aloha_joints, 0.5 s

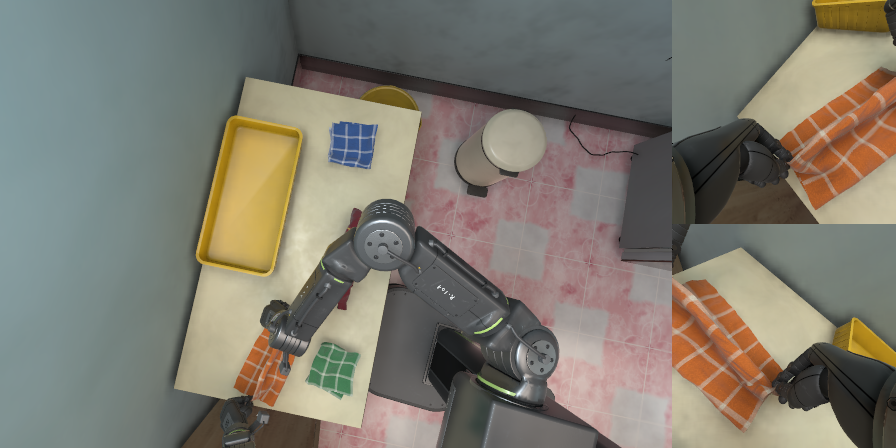R joints 105 28 -126 105 77 -54 85, 496 -86 56, -33 5 -94, 94 -3 -33, 0, tips 14 44 101, 19 47 107, 3 36 104, -11 38 102, -23 40 92. L joints 103 35 -124 100 81 -49 62, 521 122 60, -33 -3 -94, -94 15 32, 0, tips 11 -45 101, 19 -42 106, 2 -39 106, -11 -38 102, -23 -40 92. Torso joints 663. Base. Camera 418 -282 995, 2 -7 -100, -96 -27 0
[1.801, 0.610, -2.156, 1.747, 1.418, -0.859, 1.089, 0.00, 0.011, -0.045, 0.101, 0.019, -0.042, 0.106, 0.002, -0.039, 0.106, -0.011, -0.038, 0.102, -0.023, -0.040, 0.092, 1.840, 0.486, -2.197, 1.827, 1.340, -0.942, 1.476, 0.00, 0.014, 0.044, 0.101, 0.019, 0.047, 0.107, 0.003, 0.036, 0.104, -0.011, 0.038, 0.102, -0.023, 0.040, 0.092, 0.663, 0.000, 0.000, 0.000]

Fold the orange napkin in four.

[1.704, 0.515, -2.107, 1.491, 1.616, -0.917, 0.862, 0.00, 0.016, -0.064, 0.090, 0.016, -0.024, 0.097, 0.005, -0.029, 0.101, -0.011, -0.039, 0.102, -0.023, -0.041, 0.092, 1.757, 0.443, -2.165, 1.620, 1.514, -0.949, 1.252, 0.00, 0.016, 0.063, 0.090, 0.016, 0.026, 0.097, 0.004, 0.031, 0.101, -0.011, 0.039, 0.102, -0.023, 0.041, 0.092, 0.663, 0.000, 0.000, 0.000]
